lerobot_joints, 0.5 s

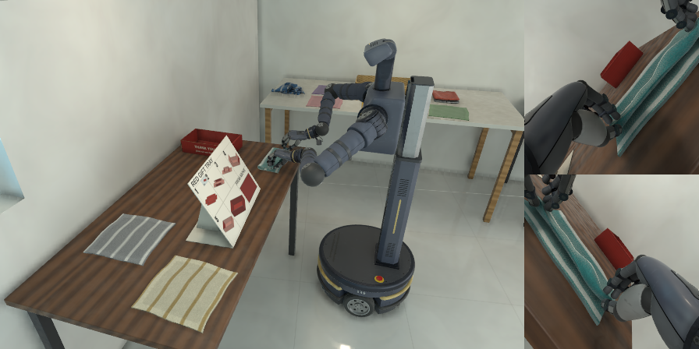R joints 75 41 -116 125 -15 -72 93, 504 -89 810, 54 -1 -84, 77 39 50, 6, tips 15 36 125, 21 57 125, 4 57 125, -12 57 122, -28 59 109. L joints 55 49 -93 124 -20 -65 79, 518 116 810, 57 1 -82, -77 36 -53, 6, tips 15 -36 125, 21 -56 125, 4 -58 126, -13 -58 122, -28 -59 110. Torso joints 620. Base. Camera 58 1694 1703, 27 -82 -50, -95 -31 -1
{"right_j1.pos": 75.5, "right_j2.pos": 41.1, "right_j3.pos": -116.3, "right_j4.pos": 125.4, "right_j5.pos": -14.5, "right_j6.pos": -72.4, "right_j7.pos": 92.9, "right_grip.pos": 6, "right_thumb_x.pos": 14.8, "right_thumb_y.pos": 35.8, "right_thumb_z.pos": 124.7, "right_index_x.pos": 20.9, "right_index_y.pos": 56.9, "right_index_z.pos": 125.2, "right_middle_x.pos": 3.7, "right_middle_y.pos": 56.9, "right_middle_z.pos": 125.1, "right_ring_x.pos": -12.2, "right_ring_y.pos": 57.2, "right_ring_z.pos": 121.9, "right_little_x.pos": -27.5, "right_little_y.pos": 59.2, "right_little_z.pos": 109.0, "left_j1.pos": 55.2, "left_j2.pos": 48.8, "left_j3.pos": -93.5, "left_j4.pos": 124.2, "left_j5.pos": -19.5, "left_j6.pos": -64.8, "left_j7.pos": 79.5, "left_grip.pos": 6, "left_thumb_x.pos": 14.9, "left_thumb_y.pos": -35.8, "left_thumb_z.pos": 124.8, "left_index_x.pos": 21.3, "left_index_y.pos": -56.4, "left_index_z.pos": 125.4, "left_middle_x.pos": 3.9, "left_middle_y.pos": -57.6, "left_middle_z.pos": 125.7, "left_ring_x.pos": -12.9, "left_ring_y.pos": -57.7, "left_ring_z.pos": 121.7, "left_little_x.pos": -27.8, "left_little_y.pos": -58.9, "left_little_z.pos": 109.6, "t1.pos": 619.7, "forward.pos": 0.0, "left.pos": 0.0, "turn_left.pos": 0.0}

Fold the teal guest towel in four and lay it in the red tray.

{"right_j1.pos": 75.4, "right_j2.pos": 41.4, "right_j3.pos": -116.2, "right_j4.pos": 126.7, "right_j5.pos": -14.5, "right_j6.pos": -73.4, "right_j7.pos": 92.5, "right_grip.pos": 20, "right_thumb_x.pos": 14.6, "right_thumb_y.pos": 29.4, "right_thumb_z.pos": 124.3, "right_index_x.pos": 20.8, "right_index_y.pos": 64.6, "right_index_z.pos": 125.2, "right_middle_x.pos": 3.7, "right_middle_y.pos": 64.3, "right_middle_z.pos": 125.0, "right_ring_x.pos": -12.3, "right_ring_y.pos": 64.7, "right_ring_z.pos": 121.8, "right_little_x.pos": -27.6, "right_little_y.pos": 67.1, "right_little_z.pos": 109.0, "left_j1.pos": 55.0, "left_j2.pos": 49.1, "left_j3.pos": -93.4, "left_j4.pos": 125.5, "left_j5.pos": -19.6, "left_j6.pos": -65.7, "left_j7.pos": 79.1, "left_grip.pos": 21, "left_thumb_x.pos": 14.8, "left_thumb_y.pos": -28.9, "left_thumb_z.pos": 124.6, "left_index_x.pos": 20.8, "left_index_y.pos": -64.2, "left_index_z.pos": 125.5, "left_middle_x.pos": 3.9, "left_middle_y.pos": -64.7, "left_middle_z.pos": 125.6, "left_ring_x.pos": -12.9, "left_ring_y.pos": -65.3, "left_ring_z.pos": 121.7, "left_little_x.pos": -27.8, "left_little_y.pos": -67.4, "left_little_z.pos": 109.6, "t1.pos": 619.7, "forward.pos": 0.0, "left.pos": 0.0, "turn_left.pos": 0.0}
